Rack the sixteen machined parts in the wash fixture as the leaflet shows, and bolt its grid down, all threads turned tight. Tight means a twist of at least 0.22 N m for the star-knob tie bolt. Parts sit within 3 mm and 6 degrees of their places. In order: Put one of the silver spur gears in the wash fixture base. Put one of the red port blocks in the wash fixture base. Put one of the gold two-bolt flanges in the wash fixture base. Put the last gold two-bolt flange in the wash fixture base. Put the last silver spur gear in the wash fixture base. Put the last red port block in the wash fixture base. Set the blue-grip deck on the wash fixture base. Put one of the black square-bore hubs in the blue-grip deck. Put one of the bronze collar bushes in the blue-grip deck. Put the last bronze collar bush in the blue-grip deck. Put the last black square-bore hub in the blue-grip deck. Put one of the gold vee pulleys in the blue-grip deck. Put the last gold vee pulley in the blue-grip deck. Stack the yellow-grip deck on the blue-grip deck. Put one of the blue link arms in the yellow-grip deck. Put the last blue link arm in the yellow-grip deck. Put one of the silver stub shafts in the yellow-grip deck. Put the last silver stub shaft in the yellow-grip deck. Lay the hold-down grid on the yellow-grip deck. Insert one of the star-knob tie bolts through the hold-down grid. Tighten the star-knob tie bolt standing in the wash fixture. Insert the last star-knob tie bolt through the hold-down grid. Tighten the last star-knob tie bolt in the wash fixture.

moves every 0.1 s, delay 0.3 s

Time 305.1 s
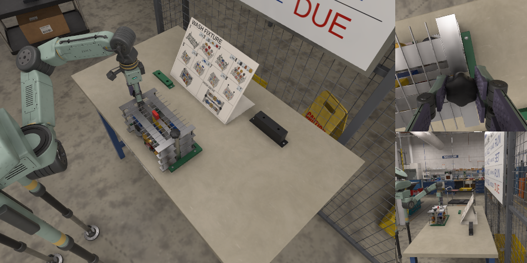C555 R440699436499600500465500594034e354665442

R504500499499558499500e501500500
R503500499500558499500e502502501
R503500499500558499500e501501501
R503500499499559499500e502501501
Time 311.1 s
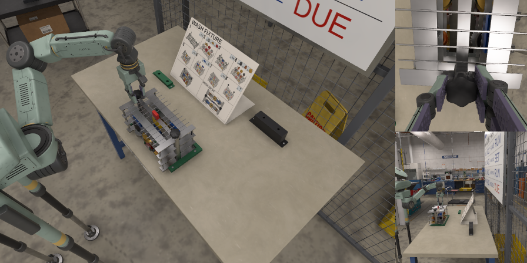C555 R440699436500600500426500433034e352657438

R501500501500556499500e504510505
R501500501500558499500e502505502
R502500501500559499500e501502501
R502500501500558499500e500497499
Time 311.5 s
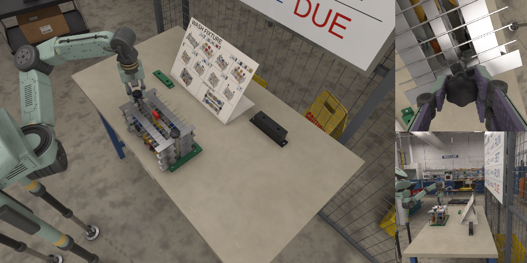C555 R440699436500600499402500479034e354664442

R503500501500558499500e501501501
R503500501500558499500e501502501
R503500501500558499500e500498499
R503500501500558499500e501500500
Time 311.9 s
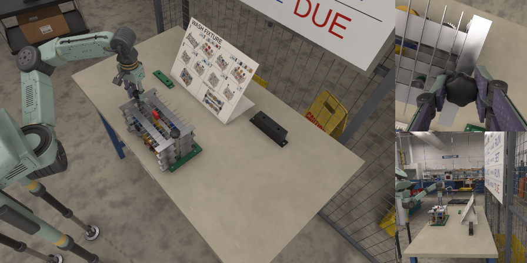C555 R440699436499600499421500562034e354664442

R504500500499557499500e501500500
R504500500499558499500e502503502
R504500500500559499500e502501501
R504500499500558499500e500497499
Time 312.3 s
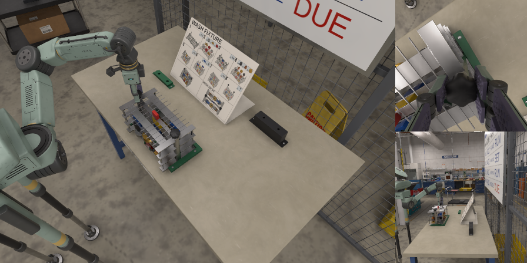C555 R440699436499600500497500600034e354665442

R503500499499559499500e501502501
R503500499499558499500e501502501
R503500499499559500500e502501501
R503500498499559500500e502501501
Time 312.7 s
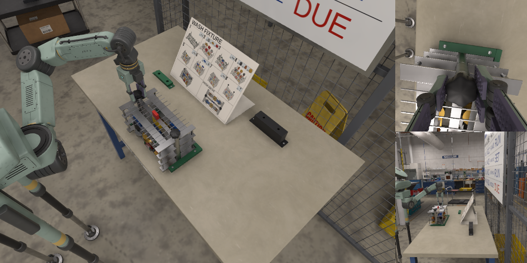C555 R440699437499600501575500567033e354664442

R503500498499558500500e500498499
R502500498500557500500e501500500
R502500498500558500500e501502501
R502500498500558500500e504508504
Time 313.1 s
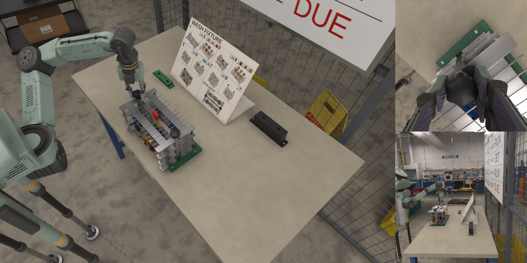C555 R440699437500600501599500485033e354665443

R501500498500557500500e503504502
R501500498500538500500e500500500
R501500499500515500500
hold
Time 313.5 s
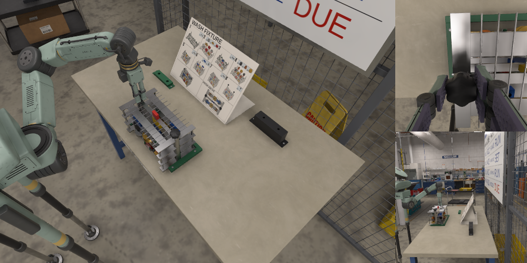C555 R440699437500600501552500415033e355667443

hold
R501500499500501500514
hold
hold
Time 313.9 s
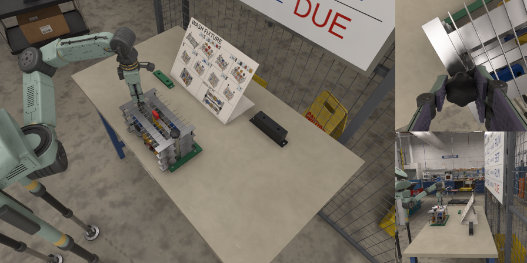C555 R440699437500600501521500402033e355667443

hold
hold
hold
R500500500500491500500e498494497
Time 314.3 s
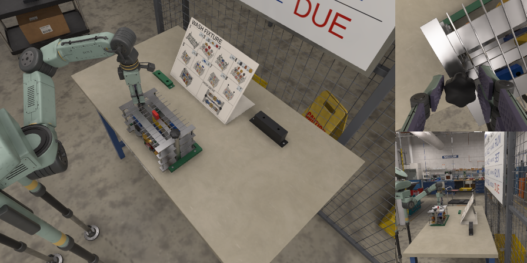C555 R441699436500600501521500402047e355667443

R500500500500468500500e495484493
R500500500500450500500e493476489
R499500500500444500500e493474486
R499500500499444500500e496488493
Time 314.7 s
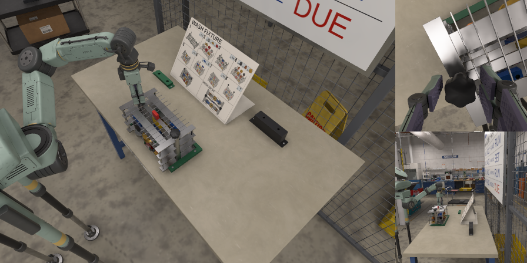C555 R441699436500600501532501405048e355666443

R500499500500443500500e499498499
R500500500500443500500e500498499
R500500500500444500500e499499499
R500500500500443500500e499499499
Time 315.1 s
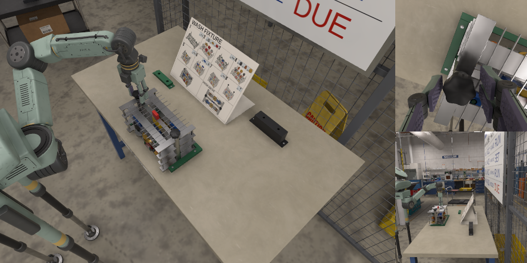C555 R440699436500600500593500462048e352657438

R500500500500442500500e500499500
R500500500500442500500e500503502
R500500500500442500500e501503502
R500500500500444500500e500498499
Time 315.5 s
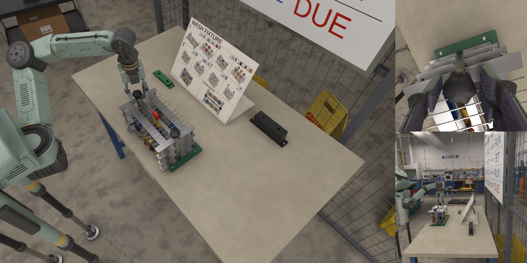C555 R440699436499600500589500546048e352657438

R500500500500443500500e500498499
R500500500500443500500e500499499
R500500500500442500500e500499499
R500500500500443500500e500502501
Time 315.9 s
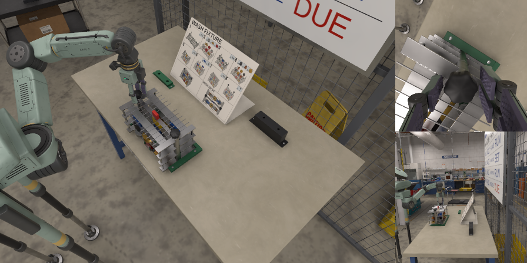C555 R440699436500600500522500598048e352657438

R500500500500444500500e501503502
R500500500500444500500e500500500
R500500500500443500500e500502501
R500500500500444500500e500499499
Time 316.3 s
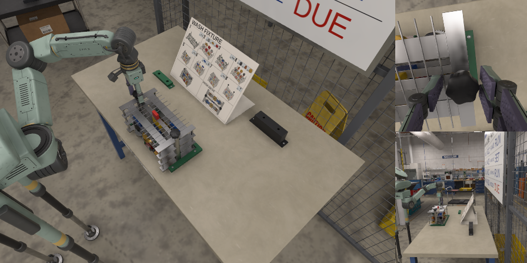C555 R440699436500600500439500579048e352657438

R501500500500443500500e499496498
R500500500500442500500e500500500
R500500500500444500500e500502501
R500500500500451500500e500504502
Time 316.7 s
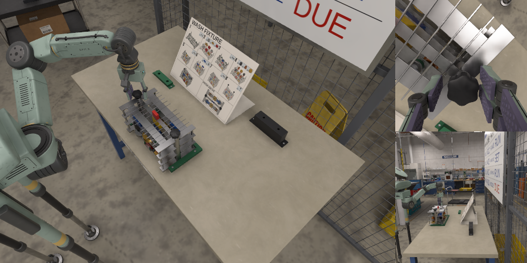C555 R441699436500600500400500504048e352657438

R500500500500474500500
hold
hold
R500500500500500500477
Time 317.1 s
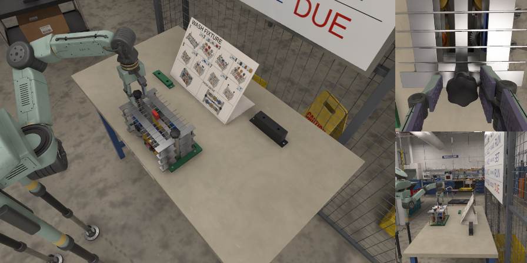C555 R441699436500600500424500434048e352657438

hold
hold
hold
hold
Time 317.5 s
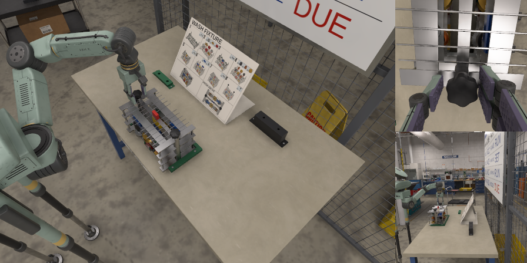C555 R441699436500600500426500433043e352657438

hold
R501500501500502500500
R501500501500520500500
R501500501500543500500
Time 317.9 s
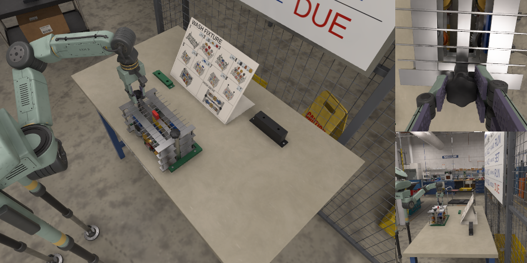C555 R440699436500600500426500433034e352657438

R501500501500554500500e507524512
R501500501500557500500e503510505
R501500501500558500500e502504502
R502500501500558500500e501502501
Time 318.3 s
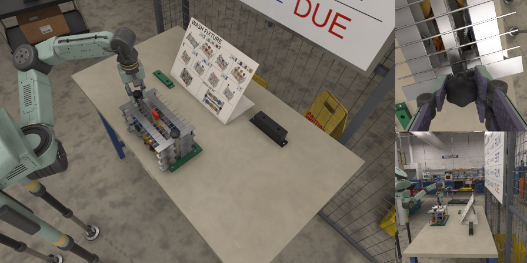C555 R440699436500600500405500469033e353662441

R502500502500559500500e500497499
R503500501500558499500e501501501
R503500501500559499500e501501501
R503500501500557499500e502501501
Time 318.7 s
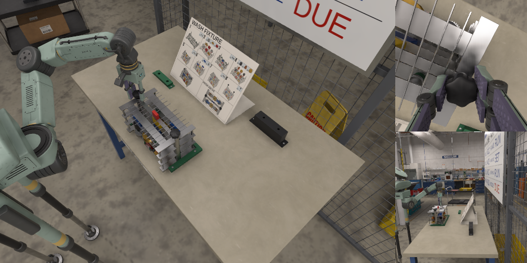C555 R440699436499600500415500553033e354665442

R503500501500558499500e502502501
R504500500500558499500e501497499
R504500500499558499500e502500500
R504500500499558499500e502502501
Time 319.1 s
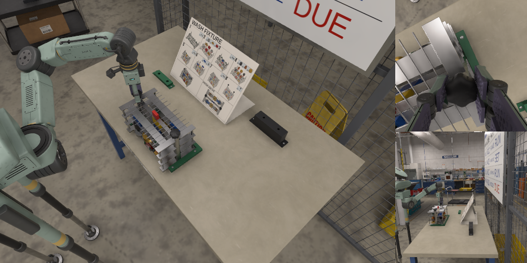C555 R440699436499600500487500599033e354665443

R504500499499558499500e502501501
R503500499500559499500e502501501
R503500499500559500500e501499500
R503500498499558500500e501500500
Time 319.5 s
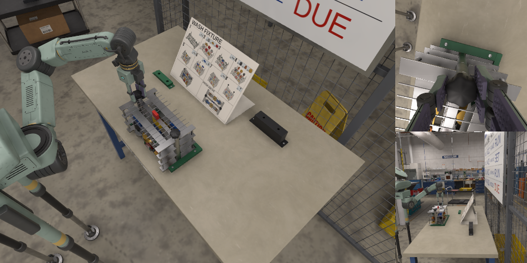C555 R440699437499600500567500575033e354665443

R503500498499548500500e500497499
R503500498499532500500e501499500
R502500498500526500500
R502500498500524500500e502503502
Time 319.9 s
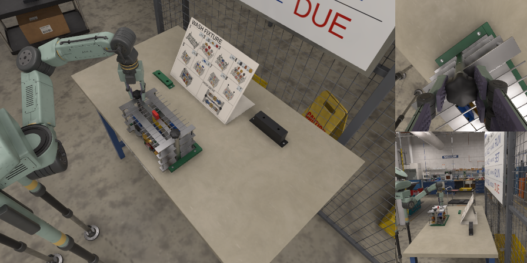C555 R440699437499600501600501499033e354665443

R502500498499523500500e499495498
R502500498499523500500e500496498
R502500498500516500500
R502500498500508500500
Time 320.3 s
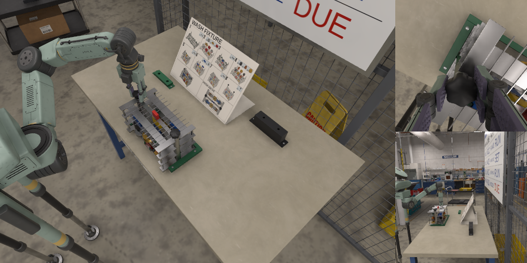C555 R440699437500600501592501461033e354666443

hold
hold
R500500500500500500500
hold
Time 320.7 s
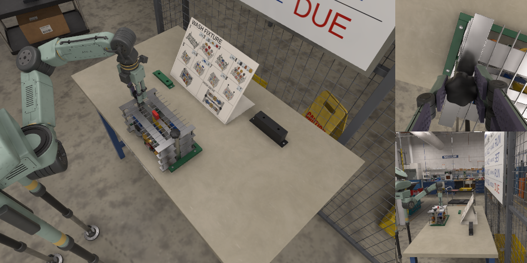C555 R440699437500600501584501446033e354665442

hold
hold
R501500500500500500526
hold
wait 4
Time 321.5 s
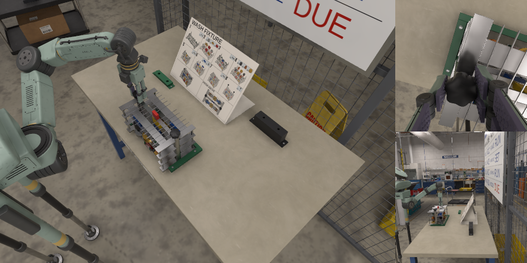C555 R440699437500600501584501446037e354665442

R500496499
R500482499500501500500
R499469496e504485495
R491463487500501500500e497481491
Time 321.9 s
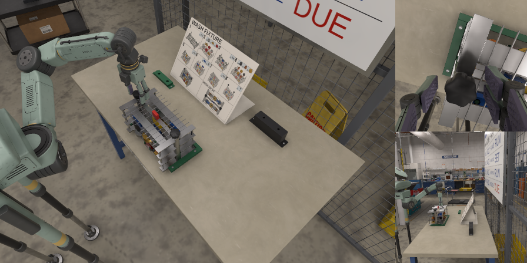C555 R440699437500600501584501446059e354665442

R480465477e488483489
R471478467e478490489
R466490461499500500500e473496489
R470497465e475499490
